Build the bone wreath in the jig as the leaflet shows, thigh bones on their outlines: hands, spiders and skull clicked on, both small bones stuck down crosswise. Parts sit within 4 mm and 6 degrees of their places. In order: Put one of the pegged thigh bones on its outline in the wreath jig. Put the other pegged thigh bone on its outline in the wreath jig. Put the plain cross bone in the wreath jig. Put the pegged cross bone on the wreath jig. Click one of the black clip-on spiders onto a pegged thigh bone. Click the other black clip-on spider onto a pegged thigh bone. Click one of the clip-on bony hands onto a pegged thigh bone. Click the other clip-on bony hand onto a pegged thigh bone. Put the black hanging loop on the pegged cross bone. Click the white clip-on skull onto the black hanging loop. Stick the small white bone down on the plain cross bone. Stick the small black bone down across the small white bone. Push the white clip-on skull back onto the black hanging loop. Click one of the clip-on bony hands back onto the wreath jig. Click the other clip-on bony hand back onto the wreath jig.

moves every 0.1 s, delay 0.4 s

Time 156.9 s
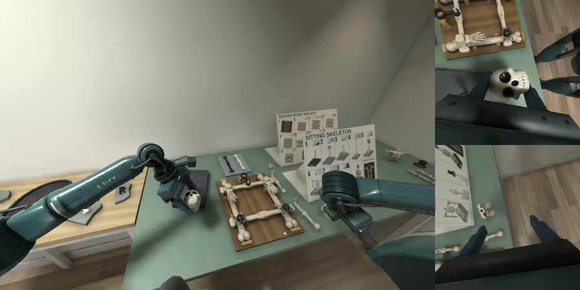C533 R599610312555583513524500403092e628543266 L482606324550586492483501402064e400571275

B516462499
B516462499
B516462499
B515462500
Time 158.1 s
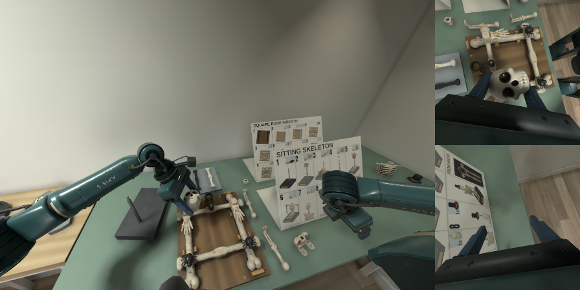C533 R599610312555583513524499403092e628542266 L482606324550586492482501402064e400571275

B507483500
B505487500
B504491500
hold
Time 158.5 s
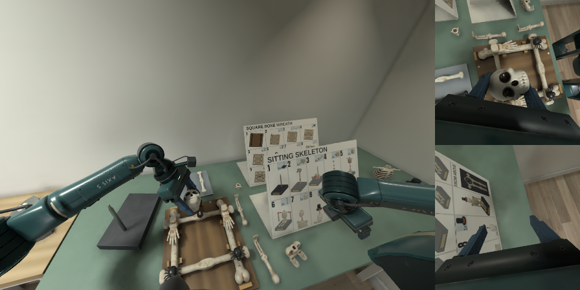C533 R599610312555583513524499403092e629542266 L482606324550586492482501402064e401571275

hold
hold
hold
hold
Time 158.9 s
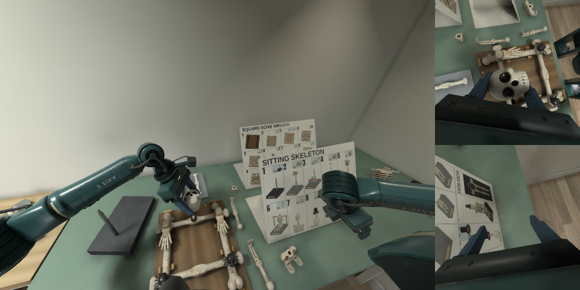C533 R599610312555583513524499403092e629543267 L482606324549587492482501402064e401571276

L499508498
L498517495500501500500
L498520496
L499518498
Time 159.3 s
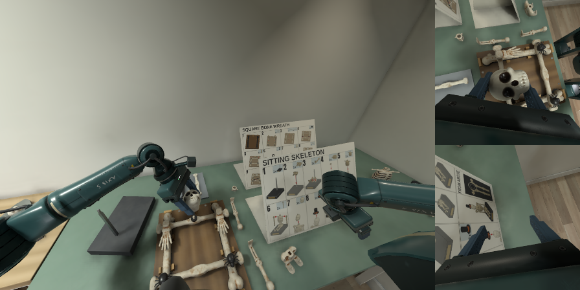C533 R599610312555583513524499403092e630543267 L482606324550586492483501402064e402571276

L500514499
L500509500
L500504500
L500502500
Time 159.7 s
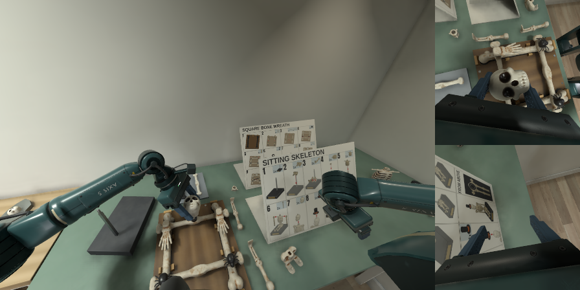C533 R599610312555583513524499403092e630543267 L481612322550586492482501402064e401574275

L500501500
hold
hold
L501506499500500499500
